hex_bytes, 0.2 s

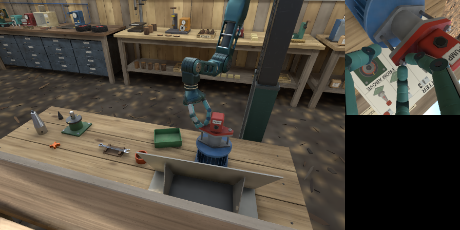R 121 489 656, 30 72 -63, 31 -70 -65, 35, tips 0 -47 153, 12 7 153, -14 8 153. Base. Camera 692, -1 56 83, 100 1 0

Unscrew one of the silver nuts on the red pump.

7E08058057F1A79563C8180080080080080080080E7FE7FB800800800
